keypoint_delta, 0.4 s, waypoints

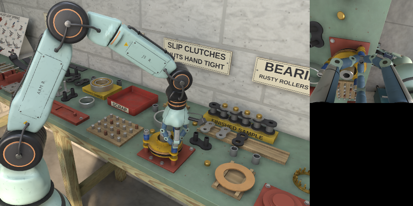R 72 598 778, -1 100 0, -84 -1 -54, 11, tips 0 -13 146, 10 8 146, -13 5 145. Base. Camera 707, 0 49 87, 100 0 0

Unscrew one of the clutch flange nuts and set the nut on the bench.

R499500500508499514494499487t500529481i471478472m532483473 B500501500
